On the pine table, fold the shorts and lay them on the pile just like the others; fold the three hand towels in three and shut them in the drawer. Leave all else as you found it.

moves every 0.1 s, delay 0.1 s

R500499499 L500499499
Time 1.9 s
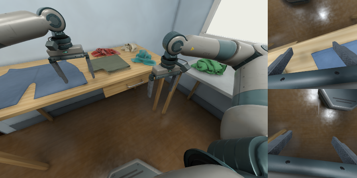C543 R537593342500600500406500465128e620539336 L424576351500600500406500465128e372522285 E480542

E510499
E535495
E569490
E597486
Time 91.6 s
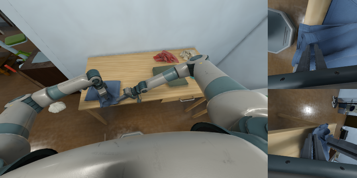C558 R464674330422561488439421491004e588586341 L441669334500600499446500584013e370602288 E491557

L501520499
L500516498
L499513498
L499510498
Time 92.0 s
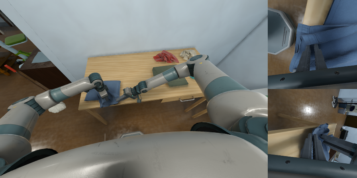C558 R464674330422561488439421491004e588586341 L441676334500600499446500584013e371605286 E491557

L498508498
L497506497
L497504497500502500500
L496503496500503500500
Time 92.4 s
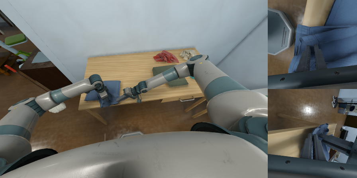C558 R464674330422561488439421491004e588586341 L440679333500600500446500584013e371606285 E491557

L494502496500504500500
L493501495500505500500
L491501494500505500500
L489501493500505500500
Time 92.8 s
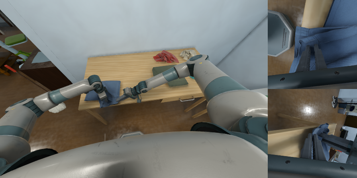C558 R464674330422561488439421491004e587586341 L439679333500600500450500586013e370606284 E491557

L488501492499505500500
L488501492499505500500
R500499499501500500500 L488501492499505500500
L488501493500505501500
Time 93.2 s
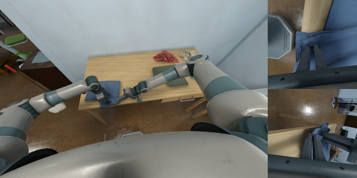C558 R464674330422561488439421491004e587586341 L435679331500600500454500589013e367604282 E491557

L488501493500505501500
L488501494500505501500
L489501494500504500500
L489500495500504500500
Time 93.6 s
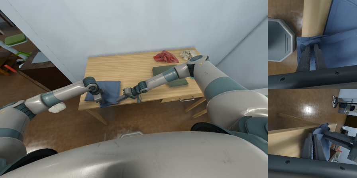C558 R464674330422561488439421491004e588586341 L432679329500600500459500591013e364603279 E491557

L491500495500505500500
L492500496500505501500
L493496497
L494491498
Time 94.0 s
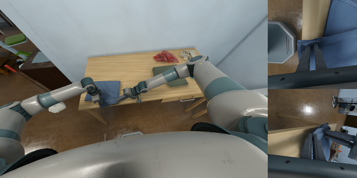C558 R464674330422561488439421491004e588587341 L430679328501600500464500593013e362602277 E491557

L496483498
L497475499
L498467499
L499465499
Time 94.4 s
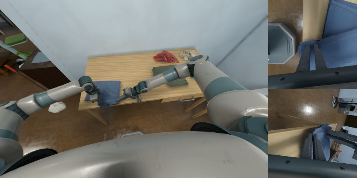C558 R464674330422562488439421491004e588586341 L428674328500600500465500594013e361600277 E491557

L500473499
L500484498499500500500
hold
hold
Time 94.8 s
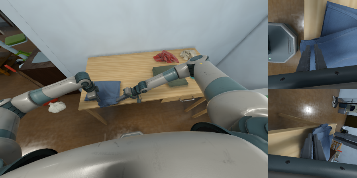C558 R464674330422562488439421491004e588586341 L428666328500600500465500594013e359596278 E491557

hold
L501499499
hold
hold
L501499500
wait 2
R501500499500500500521 L501499499
R501501499
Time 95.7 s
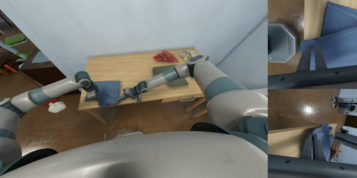C558 R464674330422562488439421491004e588586341 L428666328500600500465500594013e359596279 E491557

hold
R502500498 L501499499
R507499499
R514499500
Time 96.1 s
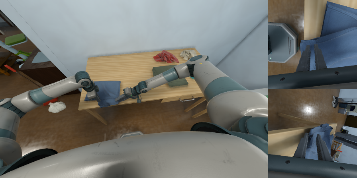C558 R464674330422562488439421491025e588586341 L428666328500600500465500594013e359596279 E491557

R520498502
R525497502
R527493503500500498500
R527488502500501496500
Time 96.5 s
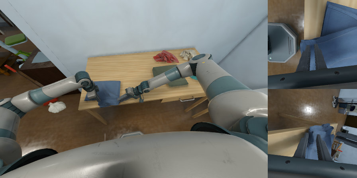C558 R469674330422562488439421491025e591583341 L428666328500600500465500594013e359596279 E491557

R522480501501504491500e523488495
R518472500501509486500e526500489
R511466499501514483500e519506490
R507463501501516482500e506502497
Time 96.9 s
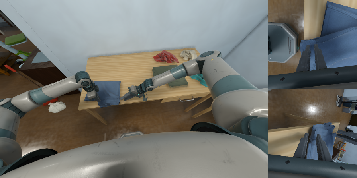C558 R476669331427567491433426493025e598580339 L428666328500600500465500594013e359596279 E491557

R503471502501513487500
R501482502501508492500
hold
hold
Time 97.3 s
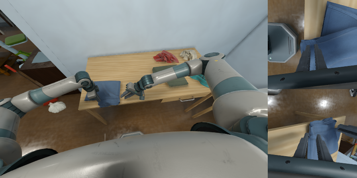C558 R478660332438578501422438502025e600580339 L428666328500600500465500594013e359596279 E491557

hold
R501499499
hold
B506500500
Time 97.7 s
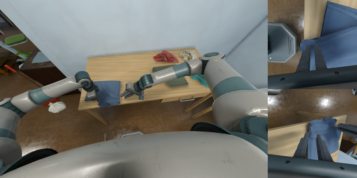C558 R478659332439579502421439503025e600580339 L428666328500600500465500594013e359596279 E491557

B517500500
B530500500
B540500501
B546500501
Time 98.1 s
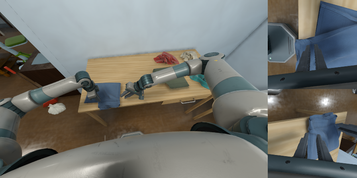C558 R478659333439579503421438503025e600580338 L428666329500600500465500594013e359596279 E491557

B549500501
B548500500
B543500500
B535500500
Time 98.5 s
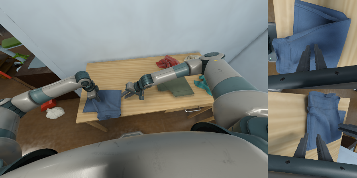C558 R478659331439579502421439503025e600580335 L428666328500600499465500594013e360596276 E491557

B525500501
B513500500
hold
hold
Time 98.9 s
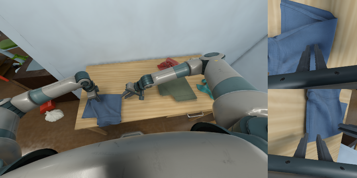C558 R478659331439579502421439503025e600580337 L428666327500600499465501594013e359595277 E491557

hold
hold
hold
hold
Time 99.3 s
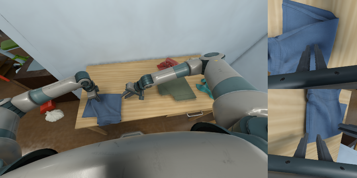C558 R478659332439579502421438503025e600580339 L428666328500600500465500594013e359596279 E491557

hold
hold
hold
hold
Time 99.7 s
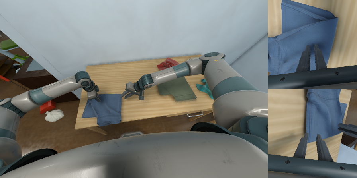C558 R478659332439579502421438503025e600580339 L428666328500600500465500594013e359596279 E491557

hold
R498500502497506497504 L498498502499501500505
R496500504495512495507 L495497503499503500510
R494500506493517493500 L492496505499504500500
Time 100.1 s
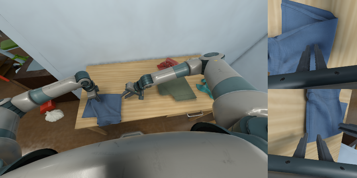C558 R478659332440580503421440506033e599580339 L428666328500600499465501594023e359596279 E491557

R494500507492519492503 L491496506499504500504
R493500507492520491500 L491496506498504499500
R494500507491520491504 L491496506498505499504
R494500507491520491500 L491496506498505499500
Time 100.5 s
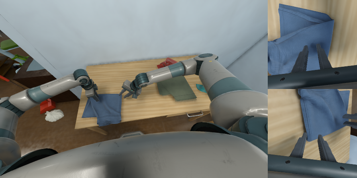C558 R475660335448585507419448527040e594583340 L425665330500600497469502595031e359594279 E491557

R494500507491520491503 L491496506498505500504
R494500507492520491500 L492496506498504500500
R494499506492520491504e471497509 L491496506498504500505
R494499506492520491500 L492496506498505500500
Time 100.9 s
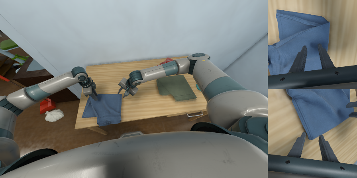C558 R474660337458590509423460549047e586584342 L422664332501600495474505596040e358592280 E491557

R494499506492520491503 L491496506499505500504
R494500505491520491500 L491496507499505500500
R495500506491520491503 L491496506499504500504
R495499506491520491500 L492496506498504499500
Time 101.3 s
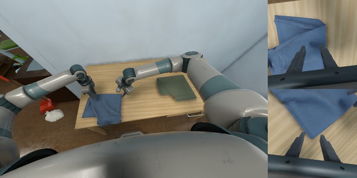C558 R471660339469595508432472568053e577583345 L419663335501600493479507598048e358591280 E491557

R494499505492520492504 L491496506498504499505
R494499505492520492500 L491495506498505500500
R494499505492520491503 L491495506498505500504
R494498505491520491500 L492495506498505500500
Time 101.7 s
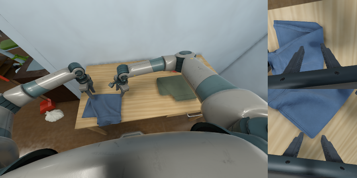C558 R470660341479598504446485583060e568583346 L416662337501600491484509598057e357589281 E491557

R495499505491520491504 L492496507498504500504
R495499504491520491500 L492496507498504500500
R495499505492520491503 L492496506499504500505
R494498504492520491500 L492496506499505500500
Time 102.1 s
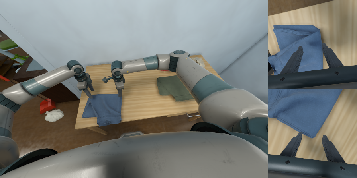C558 R468660343489599498465498594067e560583346 L413661339501599489489511599066e358588282 E491557

R494498504492520491503 L491496506499505500504
R494498504492520492500 L491495506498505499500
R494498504492519492500 L492496506498504499500
R496498502494514494500 L495496504
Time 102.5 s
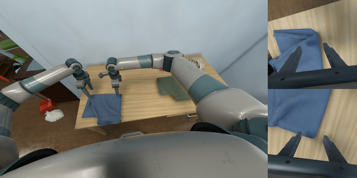C558 R466660344498600490486509599069e552583346 L410660341501599487494513599070e358587283 E491557

hold
hold
hold
R501499500
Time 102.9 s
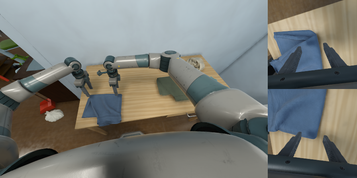C558 R464660345501599486496514599069e548583346 L409660342501599486496514599070e358586283 E491557

hold
R501502500 L501501499
R501512497 L503511498
R502523495501500500497 L506523497501499501497
R503530494502501500500 L508531496
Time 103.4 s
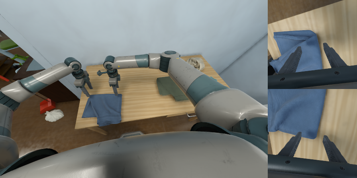C558 R464660345501599486496514599069e548583345 L409660342501599486496514599070e358586283 E491557

R503532494 L508532496502498501497
R503529495502501501500 L506529497502498500500
R502526496502501501500 L505525497502498500500
R502521497 L503521498
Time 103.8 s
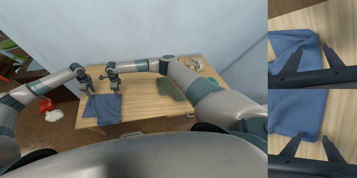C558 R465670343501599488497512599066e548588343 L411670341501599487494513599066e360591282 E491557

R502518498 L503518498501499500500
R501514499 L502514500
R501512499 L501512500
R501510499 L501509499
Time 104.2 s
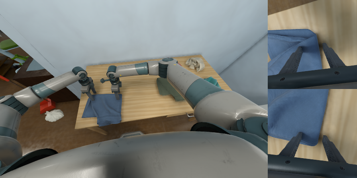C558 R465676343500599489498511599066e548592342 L412677341501599488493512599066e361594282 E491557

R501507499500500500493 L501507499500500500494
R501504498499500500500 L501503497
R501501497499500500489 L501501497499500500494
R501500496498500500500 L501500495
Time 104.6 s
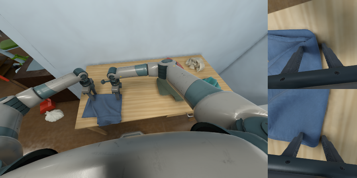C558 R465679343500599488497512599060e547593342 L412679341501599488493512599060e361596282 E491557

R501500495498500500494 L501500495498500500494
R501500494497500500500 L501500494497500500500
R502500494497500500492 L501500495497500500492
R502500494497500500500 L501500494497500500500
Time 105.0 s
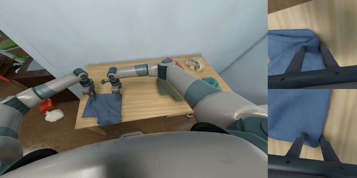C558 R465679342501599486498514599048e547594341 L412679339501599486493514599048e362596282 E491557

R502500495497500500494 L501500495497500500494
R501500494496500500500 L501500494496500500500
R501500494495500500493 L501500494495500500494
R501500494 L501499493
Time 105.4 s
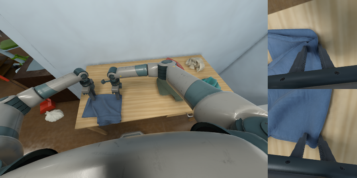C558 R465679340500598483497517598035e547594341 L412679338502599483493517598034e362596282 E491557

R502500494498500500494 L501499493497500500493
R502499493 L501499493
R502499493500500500490 L501500493499500500490
R502499494500500499490 L501500493500500500490
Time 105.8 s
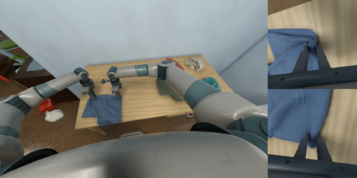C558 R465679339500598479497521598023e547595341 L412679337502598479493521598023e362596283 E491557

R502500495500500499492 L501501493500500500492
R502501496500500499493 L500501495500500500492
R502503497500500500495 L500504496500500500495
R502503498500500500495 L500504497499500501495
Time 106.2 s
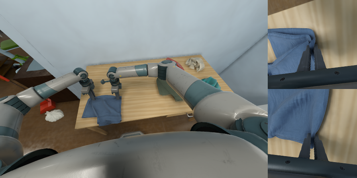C558 R465678338500598480497520598011e547594341 L412678336502598480493520598010e362595283 E491557

R502503499500500500495 L500504497499500501495
hold
hold
hold
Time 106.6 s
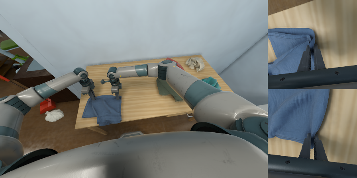C558 R465678338500598479497521598009e547594341 L412678336502598479492521597009e362595283 E491557

hold
R503496498 L500497496501500500500
R503488496502500499500 L500489494502500500500
R503481495502499499500 L500482493e491490495
R502476495503499500500 L500477492502500501500e491487497
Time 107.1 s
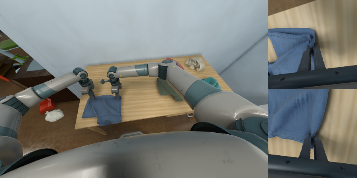C558 R465676337500598480497520598009e548594341 L413676335502598480492520598008e361595282 E491557

R502474494503498500500 L501474492502499501500
R502474494 L502474493503499501500
R502474494502499500500 L502474494
R502474495502499500500 L501474494503500500500
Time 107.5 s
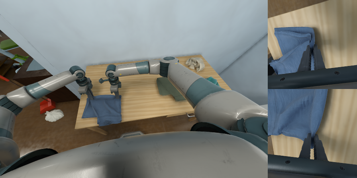C558 R466669335501599483496517598009e549590343 L413669333501599483491517598008e358591280 E491557

R502474495503499500500 L501474493
R502476495 L501475494502499500500
R502481497502499500500 L502481495
R501488498
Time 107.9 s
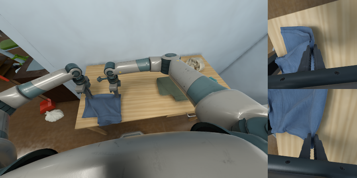C558 R466662334501599486495514599009e550586345 L413661331502599486491514599008e355588278 E491557

hold
hold
hold
hold
hold
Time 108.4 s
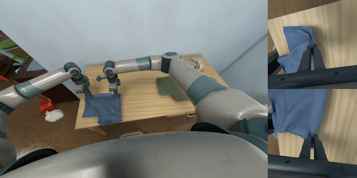C558 R466660334501599486494514599009e550584345 L413660331502599486491515598008e355587278 E491557

hold
R502499500
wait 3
R502489494 L501488494501500501500
R503478489501499500500 L502478488
R503469485 L503469484
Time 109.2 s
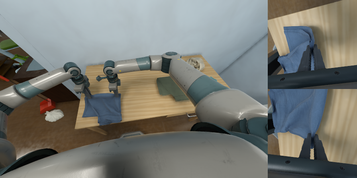C558 R466659333501599486494514599009e550584345 L413659330501599486490514599008e355587277 E491557

R504466483501499500500 L504466483501500500500
R504467483501499500500 L503466483501499500500
R504467484501499500500 L503466484501499500500
R504468486501499500500 L503468484
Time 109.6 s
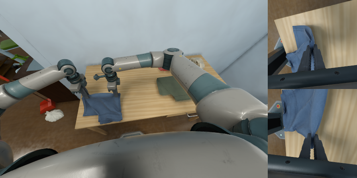C558 R467649329501599488493512599009e551580347 L414649325501599488490512599008e352583276 E491557

R504468486501499500500 L503468485
R504469487501499500500 L503469486501500500500
R503470488501499500500 L503469486
R503471489501499500500 L503471487501499501500
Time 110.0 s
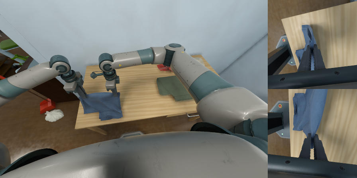C558 R467639325501599489492511599009e550574348 L414639321501599489490511599008e349579274 E491557

R503471491 L503471488501499501500
R504471493501498500500 L503472490501499501500
R504472494501498500500 L504472490501499500500
R506471495501498500500 L506471491501499500500
